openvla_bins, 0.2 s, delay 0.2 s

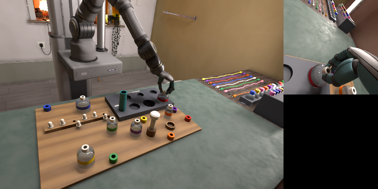R 108 -16 753, -10 84 53, 99 11 2, 12, tips 12 27 104, 17 53 105, 3 51 104. Base. Camera 1177, 13 -85 -51

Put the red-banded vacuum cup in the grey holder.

128 128 128 128 130 129 44 128 124 129 128 132 129 128 130 128 128 128 128
